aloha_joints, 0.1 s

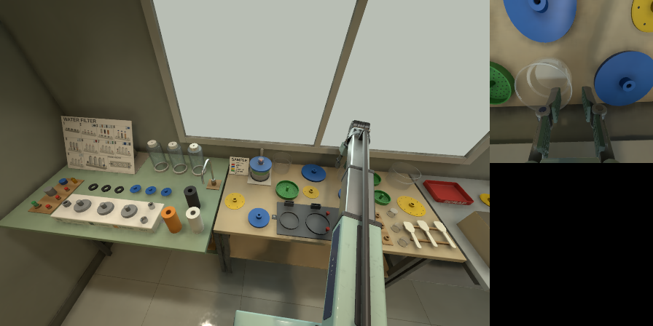R joints 16 92 184 184 0 -92 -16, 844 -234 100, 0 0 -100, 0 100 0, 31. Torso joints 605. Base. Camera 38 181 801, 73 9 -67, 13 -99 0
[0.287, 1.610, 0.184, 0.184, 0.001, -1.612, -0.285, 0.33, 0.605, 0.000, 0.000, 0.000]

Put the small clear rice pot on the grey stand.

[0.287, 1.576, 0.183, 0.183, 0.004, -1.571, -0.278, 0.33, 0.605, 0.000, 0.000, 0.000]
